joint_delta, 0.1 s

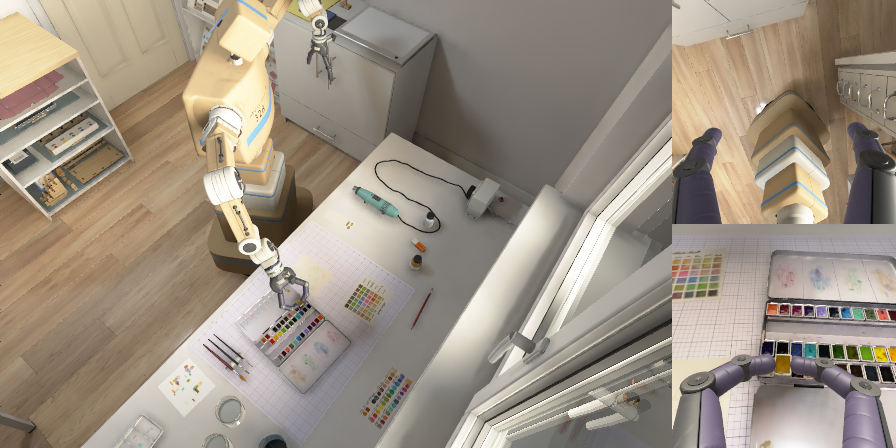R joints -37 120 -36 100 16 -24 -126, 364 -690 31, 58 -40 -71, -57 -82 0, 13, tips 0 -16 130, 0 13 131. L joints 150 58 -125 141 -78 29 -53, 264 344 176, 0 0 -100, 77 -64 0, 126, tips 0 75 146, 0 -74 147. Torso joints 398. Base. Camera 526 -1249 1406, -5 55 -84, 99 14 2

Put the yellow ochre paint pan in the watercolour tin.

R501497495500505500497497t500501500i500498499
